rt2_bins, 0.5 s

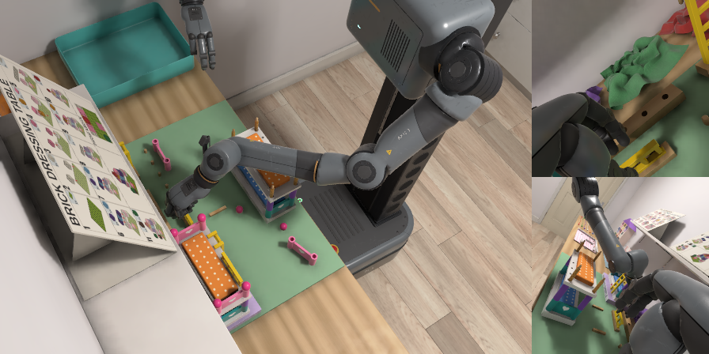R 429 -315 248, 10 32 -94, 27 90 34, 72, tips 17 2 124, 28 91 125, 6 91 125, -13 40 67. L 647 -12 73, 0 0 -100, -100 0 0, 26, tips 17 -26 124, 25 -68 124, 6 -68 125, -13 -40 67. Base. Camera 860 647 1415, -29 -41 -86, -87 49 6

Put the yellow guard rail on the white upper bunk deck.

0 128 128 128 128 128 128 63 128 128 128 128 128 128 128 128 128 128 128 128 128 128 117 128 128 128 187 128 128 128 128 128 128 128 128 128 128 128 128 128 128 128
